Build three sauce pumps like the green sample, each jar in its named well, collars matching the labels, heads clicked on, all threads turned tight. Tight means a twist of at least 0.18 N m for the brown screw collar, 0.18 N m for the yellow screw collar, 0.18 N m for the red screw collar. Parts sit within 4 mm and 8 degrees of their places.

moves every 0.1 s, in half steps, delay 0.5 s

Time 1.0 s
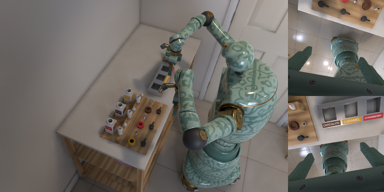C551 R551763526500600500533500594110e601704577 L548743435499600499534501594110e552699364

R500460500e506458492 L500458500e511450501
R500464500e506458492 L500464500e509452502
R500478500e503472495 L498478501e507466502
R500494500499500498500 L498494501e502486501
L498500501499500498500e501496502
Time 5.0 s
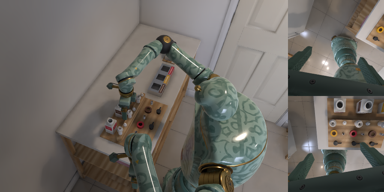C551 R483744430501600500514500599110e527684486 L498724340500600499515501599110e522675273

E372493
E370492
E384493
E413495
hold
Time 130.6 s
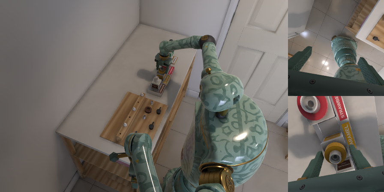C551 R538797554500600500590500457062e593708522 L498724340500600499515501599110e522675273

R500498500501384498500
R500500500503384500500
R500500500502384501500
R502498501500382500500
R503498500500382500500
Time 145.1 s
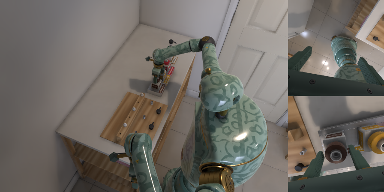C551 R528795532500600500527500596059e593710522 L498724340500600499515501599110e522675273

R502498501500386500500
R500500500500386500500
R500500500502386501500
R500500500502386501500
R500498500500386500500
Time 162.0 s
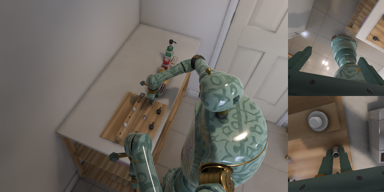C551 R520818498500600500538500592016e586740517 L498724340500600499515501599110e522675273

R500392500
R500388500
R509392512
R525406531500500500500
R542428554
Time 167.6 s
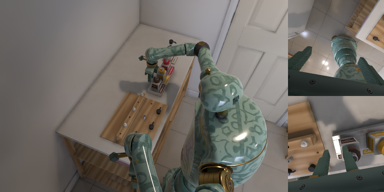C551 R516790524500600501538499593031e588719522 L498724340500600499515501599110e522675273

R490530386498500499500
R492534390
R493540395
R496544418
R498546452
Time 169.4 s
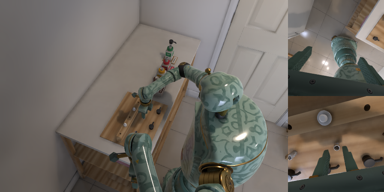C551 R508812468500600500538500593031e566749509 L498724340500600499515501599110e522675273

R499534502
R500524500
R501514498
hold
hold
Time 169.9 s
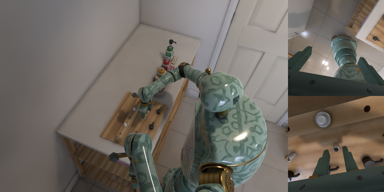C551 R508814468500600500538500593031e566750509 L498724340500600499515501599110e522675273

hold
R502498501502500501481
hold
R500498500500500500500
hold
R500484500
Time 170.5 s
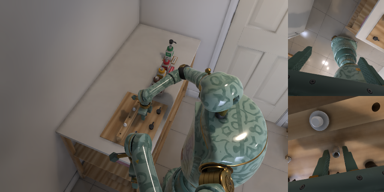C551 R507818468500600500538500593031e567752508 L498724340500600499515501599110e522675273

R502456501
R502424501
R500402500
R500390500
R502386501
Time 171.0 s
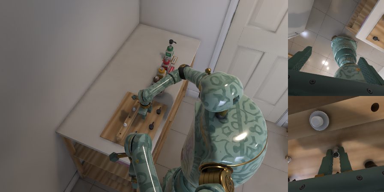C551 R507818469500600500538500593016e567752508 L498724340500600499515501599110e522675273

R515396516
R535416543
R553442569
R564470585
R567490592
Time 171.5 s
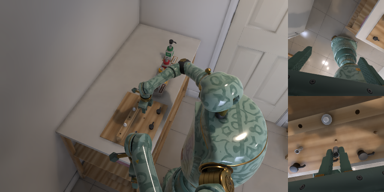C551 R507799469499600500538500592016e565743512 L498724340500600499515501599110e522675273

R563498596
R558500600
R553500604
R546500606
R538500607
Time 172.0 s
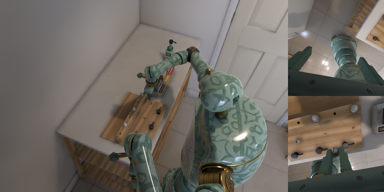C551 R517780481499600500538500593016e578726520 L498724340500600499515501599110e522675273

R531500610
R527500612
R521502613502500501500
R514502612
R508504610
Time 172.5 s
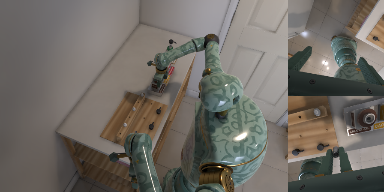C551 R531780507500600500538500593016e599703521 L498724340500600499515501599110e522675273

R504508605
R504516585
R501526553
R499526524
hold
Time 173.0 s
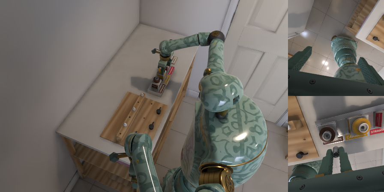C551 R538780536500600500538501592016e603699519 L498724340500600499515501599110e522675273

R500504500
hold
hold
hold
hold
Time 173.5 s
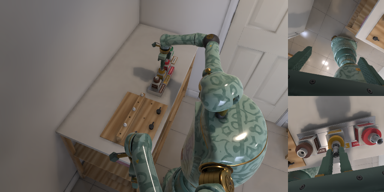C551 R538785555500600500538500592016e598706521 L498724340500600499515501599110e522675273

R500500497
hold
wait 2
R500502500
R500506500
R500512500
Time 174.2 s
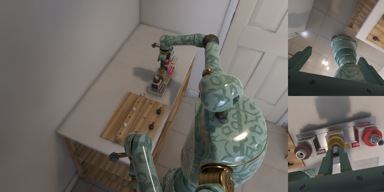C551 R538786554500600500538500593016e597706521 L498724340500600499515501599110e522675273

R500516500
R500512500
hold
hold
R500500500500500500515
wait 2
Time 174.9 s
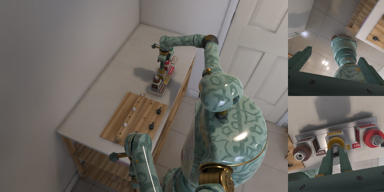C551 R538788555500600500538500593016e597707521 L498724340500600499515501599110e522675273

hold
R501484498
R500456497
R485442479
R464448448
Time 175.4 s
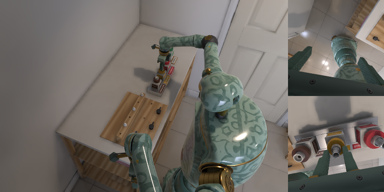C551 R538789555500600500538500593031e596707521 L498724340500600499515501599110e522675273

R447472424
R438500412
R436520408
R439526408
R443526406
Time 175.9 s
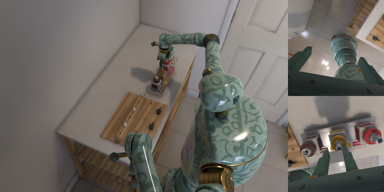C551 R536781552500600500538500592031e598705521 L498724340500600499515501599110e522675273

R446526405
R447528404e446554495
R449528400
R453526398
R459526397
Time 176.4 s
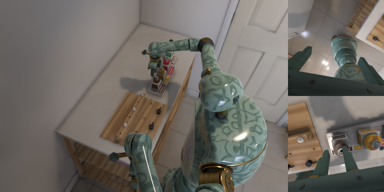C551 R520782529500600501538499592031e592712522 L498724340500600499515501599110e522675273

R464528397
R468528395
R472528393498500499500
R475526392
R478526392500500500500
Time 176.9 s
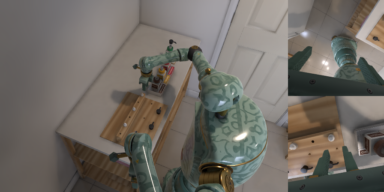C551 R507790503500600501538500592031e578726520 L498724340500600499515501599110e522675273

R484526391
R486528390
R489528390
R490530393
R490532398
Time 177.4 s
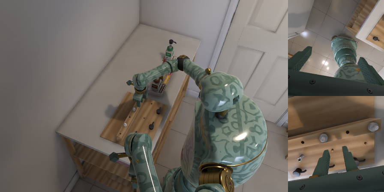C551 R499797476500600500538500592031e563739513 L498724340500600499515501599110e522675273

R494534421
R498536452
R501530478
R500516493
hold
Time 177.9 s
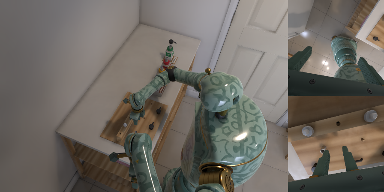C551 R495806445500600500538500592031e545750497 L498724340500600499515501599110e522675273

hold
R502498501
R502508501e505510496
R500524503e510518493
R500532503
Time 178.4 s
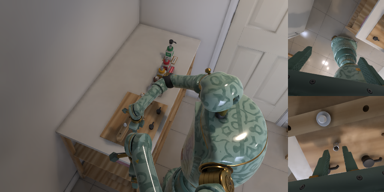C551 R495812438500600500538500592031e542755492 L498724340500600499515501599110e522675273

R499528502
R500520500
hold
hold
hold
hold
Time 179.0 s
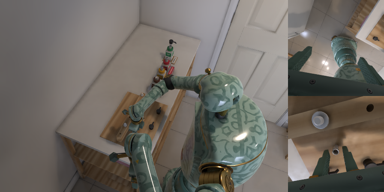C551 R495816439500600500538500592031e544757491 L498724340500600499515501599110e522675273

R500498500500500500481
hold
hold
hold
R500494500
R500468500
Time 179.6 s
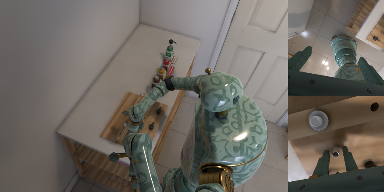C551 R495818439500600500538500592016e545758491 L498724340500600499515501599110e522675273

R502438501
R502408501
R502390501
R505382506
R515390516
R535414543e520444547
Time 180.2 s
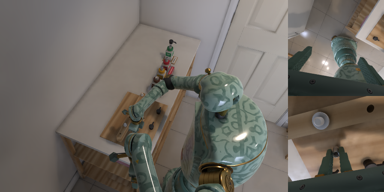C551 R495814439500600500538500592016e544757491 L498724340500600499515501599110e522675273

R555444570
R568472590
R572488598
R568496600
R564500602
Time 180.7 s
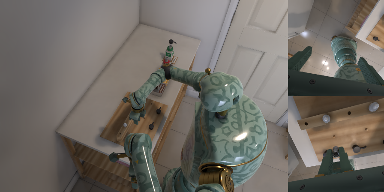C551 R497787441499600500538500592016e539742498 L498724340500600499515501599110e522675273

R558500607
R551498610
R544498612
R536498613
R529498616
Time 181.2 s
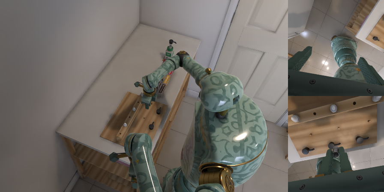C551 R515781467500600500538500592016e567730517 L498724340500600499515501599110e522675273

R523498617
R518498617
R514500620
R509502616502500501500
R506508604
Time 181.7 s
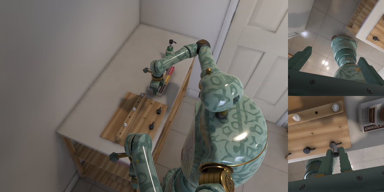C551 R525781493500600500538500592016e588716522 L498724340500600499515501599110e522675273

R503520574
R502528541
R501522516
hold
hold
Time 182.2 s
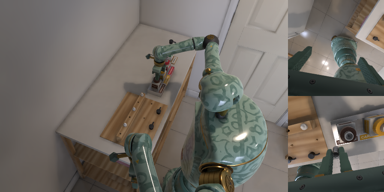C551 R528781523500600500538500592016e598706521 L498724340500600499515501599110e522675273

hold
R500502497
R500506497
R500514497
R500516500
R500512500
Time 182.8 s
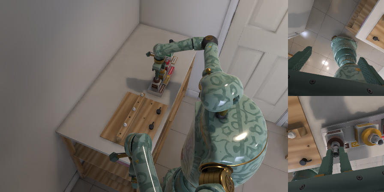C551 R529786532500600500538500592016e596708521 L498724340500600499515501599110e522675273

hold
hold
hold
R500500500500500500520
hold
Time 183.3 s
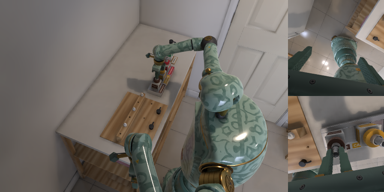C551 R529788531500600500538500592016e596709522 L498724340500600499515501599110e522675273

hold
hold
R501484498
R501462498
R488452486
R464460461
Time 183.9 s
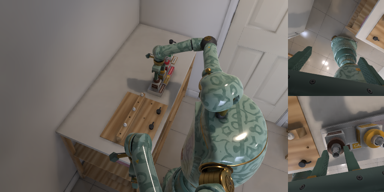C551 R528789531500600500538500592036e596709522 L498724340500600499515501599110e522675273

R446486442
R437516434
R436536432
R436544435500502500500
R441546439
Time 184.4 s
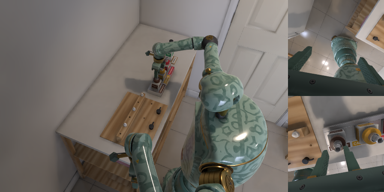C551 R527782529500600500538500592036e596708521 L498724340500600499515501599110e522675273

R446548442
R460546456
R477542473
R493530490
hold
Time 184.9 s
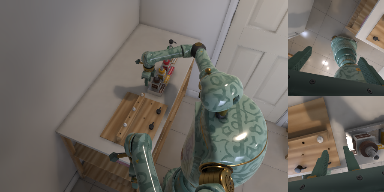C551 R511788513501600500539500592036e583721521 L498724340500600499515501599110e522675273

hold
R500498500
hold
R500510500
R501528498e498504499
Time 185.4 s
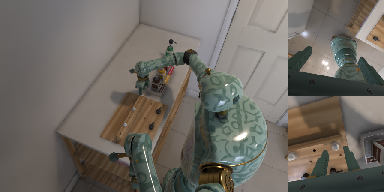C551 R503798505501600500539500592036e573732518 L498724340500600499515501599110e522675273

R501538498
R501534498
R501524498
hold
hold
hold
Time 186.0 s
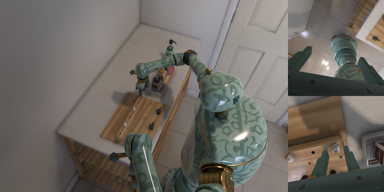C551 R503802505500600500539500592036e573732518 L498724340500600499515501599110e522675273

hold
hold
R502498501
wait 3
R500500500500500500479
hold
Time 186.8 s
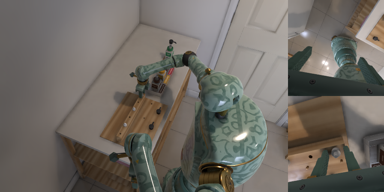C551 R503806505500600500539500592036e572734517 L498724340500600499515501599110e522675273

hold
hold
R501482498
R501452498
R500420500
R500398500
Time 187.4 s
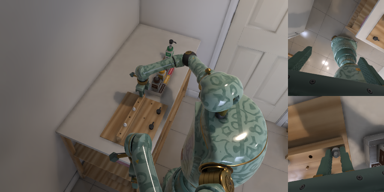C551 R503806505500600500539500592020e572734517 L498724340500600499515501599110e522675273

R502384501
R501380498
R508382503
R518386513
R538408533
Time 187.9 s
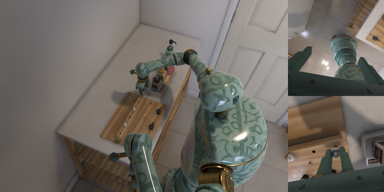C551 R503797505500600500539500592019e573730519 L498724340500600499515501599110e522675273

R564438555
R583466573
R588484580
R584494585
R578498590500500500500
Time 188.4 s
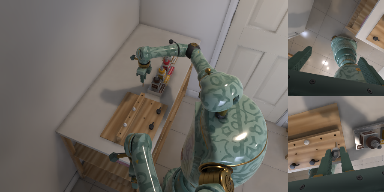C551 R505768506500600500539500592019e575720521 L498724340500600499515501599110e522675273

R571498595
R565498598
R558496603
R549496608502498501500e508504499
R542500611e492516504
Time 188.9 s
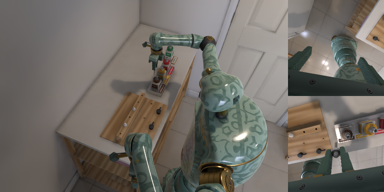C551 R524759524500600500539500592019e596708521 L498724340500600499515501599110e522675273

R536502613
R529512609
R524530599
R517544575
R507550540
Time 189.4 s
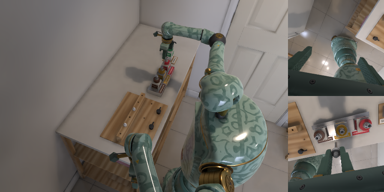C551 R540758550500600499539501592019e606703519 L498724340500600499515501599110e522675273

R501540516
R499520502
hold
hold
hold
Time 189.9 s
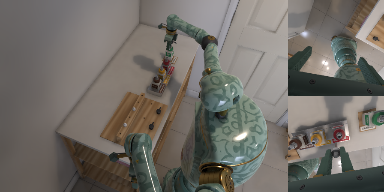C551 R548763576499600499538501592019e595709522 L498724340500600499515501599110e522675273

hold
hold
R498500499
R497500498
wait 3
R503500500
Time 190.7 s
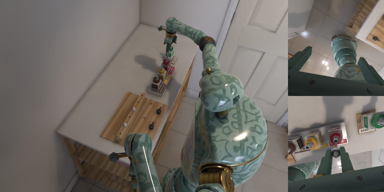C551 R548769578500600500538500592019e594710522 L498724340500600499515501599110e522675273

R504504501
R504520501
R503534500
R501534498
R500524500
R500514500
R500508500
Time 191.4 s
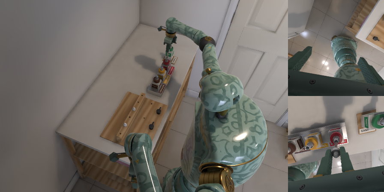C551 R548769578500600500538500592019e594710522 L498724340500600499515501599110e522675273

R501508498
R501508498
hold
R500500500
hold
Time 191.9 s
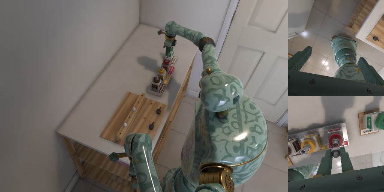C551 R548776578500600500538500592019e593712522 L498724340500600499515501599110e522675273

hold
R500512500
R500524500
R500528500
R500522500
R501514498
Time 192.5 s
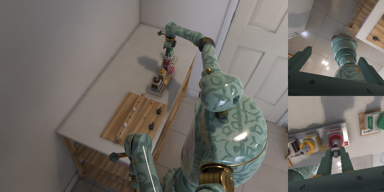C551 R548778578500600500538500592019e593712522 L498724340500600499515501599110e522675273

R501506498
hold
hold
hold
hold
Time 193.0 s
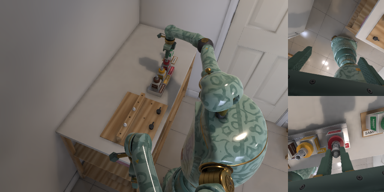C551 R548783578500600500538500592019e592713522 L498724340500600499515501599110e522675273

hold
R502498501
hold
hold
hold
R501500498500500500517
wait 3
R500482500
